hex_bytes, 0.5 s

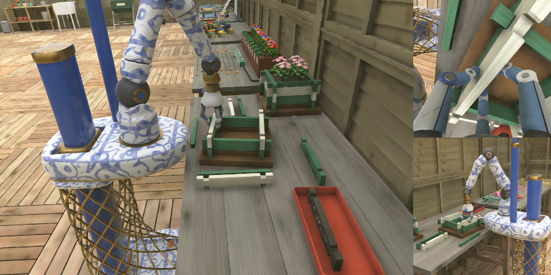R 1 555 1090, 0 100 -1, 99 0 -14, 27, tips 0 -12 147, 22 16 147, -22 16 147. Base. Camera 661, -3 49 87, 100 5 0

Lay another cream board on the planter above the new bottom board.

800800800800800800A7B8006B08528CA8D68217408CA81E800800800
